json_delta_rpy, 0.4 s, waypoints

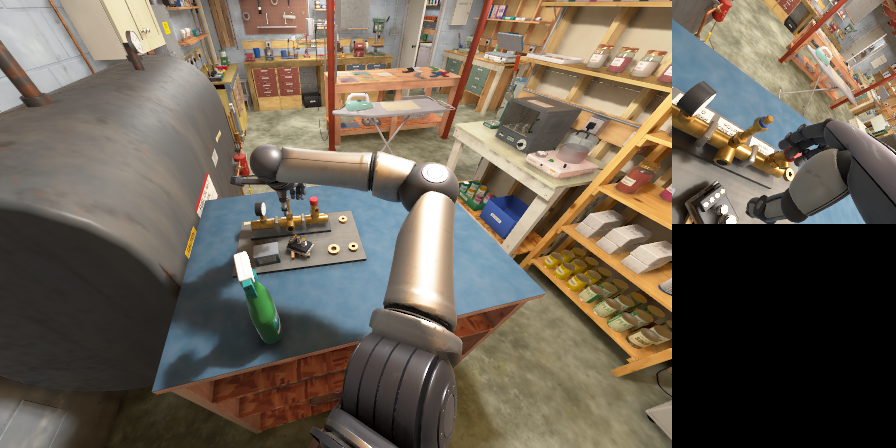R 473 -429 178, 1 0 -100, 37 -93 0, 58, tips 13 4 105, 18 75 105, 3 75 105, -11 74 103. Base. Head -57 43. Camera 96 -70 577, 39 -61 -69, -84 -54 0

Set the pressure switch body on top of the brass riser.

{"arm": {"position": {"x": -22.6, "y": 14.6, "z": -81.4}, "rotation": {"roll": -0.1, "pitch": 0.7, "yaw": -15.2}, "grip": 0.74, "thumb": {"thumb_x": 0.1, "thumb_y": -0.9, "thumb_z": 0.3}, "index": {"index_x": 0.1, "index_y": 0.4, "index_z": 0.0}, "middle": {"middle_x": 0.1, "middle_y": 0.4, "middle_z": 0.3}, "ring": {"ring_x": 0.0, "ring_y": 0.7, "ring_z": -0.1}}, "base": {"forward": -0.1, "left": 0.1, "turn_left": 0.0}, "head": {"pan": 0.1, "tilt": 0.0}}
